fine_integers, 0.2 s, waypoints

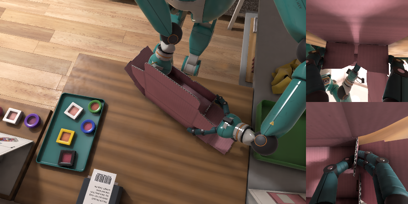R 472 47 32, 45 -8 -89, -19 -98 -1, 0, tips 0 -9 145, 12 7 146, -12 4 146. L 489 271 37, -24 -80 -55, 96 -27 -3, 126, tips 0 80 140, 12 -81 141, -12 -85 138. Base. Camera 822 241 817, -34 -19 -92, -46 89 -1
47250,4728,3214,30071,-2867,7292,0,0,-897,14456,1151,659,14574,-1152,405,14649,48928,27117,3659,18712,14456,-10337,12610,0,7988,14037,1152,-8053,14105,-1152,-8526,13847,0,0,0

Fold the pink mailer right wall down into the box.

47123,4760,2689,30142,-2801,7099,0,0,1159,13332,1152,-841,13974,-1151,-1495,13549,48830,27094,3559,18713,14464,-10357,12546,0,6488,14637,1151,-7053,14505,-1152,-7215,14412,-2,-3,0
